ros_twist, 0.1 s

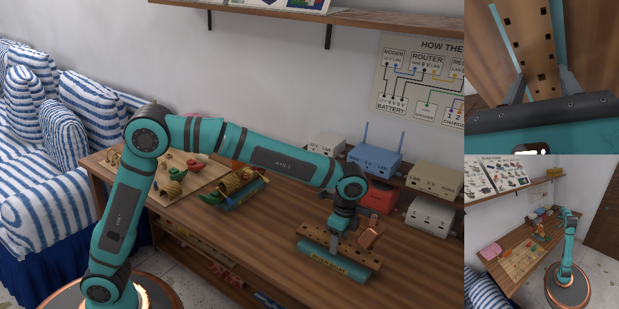R 534 -581 835, 0 0 -100, 100 6 0, 58. Base. Camera -299 -938 1609, 63 61 -48, 69 -73 -1

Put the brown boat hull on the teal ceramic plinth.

twist: {linear: {x: -0.001, y: 0.001, z: -0.007}, angular: {x: 0.00, y: 0.00, z: 0.00}}
gripper: {position: 0.073}
cmd_vel: {linear: {x: 0.000, y: 0.000}, angular: {z: 0.00}}
